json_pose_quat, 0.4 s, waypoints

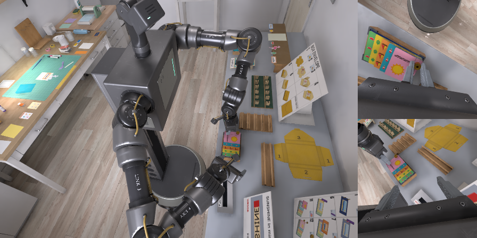R 442 -207 169, 34 62 -71, 87 -49 -1, 98. L 403 36 71, 0 0 -100, -31 95 0, 17. Base. Camera 397 -610 1018, -24 57 -79, 96 24 -12
{"right": {"position": [0.442, -0.207, 0.169], "rotation": [0.197, -0.796, -0.467, -0.329], "gripper": 0.098}, "left": {"position": [0.403, 0.036, 0.071], "rotation": [0.000, -0.155, 0.988, 0.000], "gripper": 0.017}, "base": [0.000, 0.000, 0.000]}

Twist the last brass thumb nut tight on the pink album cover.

{"right": {"position": [0.443, -0.206, 0.169], "rotation": [0.200, -0.793, -0.472, -0.329]}, "left": {"position": [0.403, 0.036, 0.072], "rotation": [0.000, -0.024, 1.000, 0.000], "gripper": 0.032}, "base": [0.000, 0.000, 0.001]}
